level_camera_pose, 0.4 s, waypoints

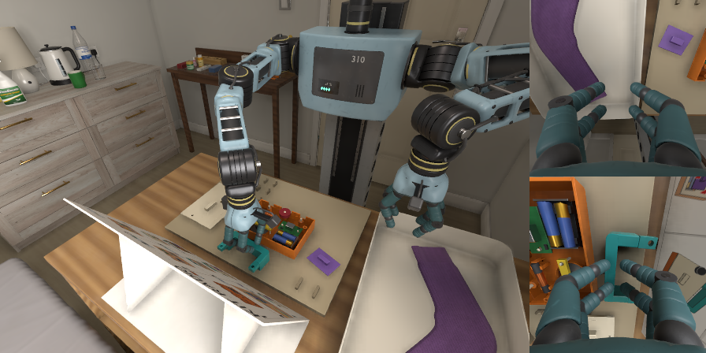R -65 509 429, 0 100 0, -53 0 -85, 12, tips 18 -17 130, 19 10 129, -19 11 128, -19 -14 129. L 270 408 389, 2 100 3, -85 0 53, 32, tips 19 24 131, 19 -24 131, -19 -24 131, -19 24 131. Base. Camera 563, -3 59 81, 100 4 0
R484627357500600500447500415012t500500500i500500500m500500500r500500500 L567602347502600503415500553032t500500500i500500500m500500500r500500500 B500500500

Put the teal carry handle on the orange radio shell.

R483628357499600500446500416003t500504499i500498499m500498499r500505499 L567602347501600502415500553033i500499500
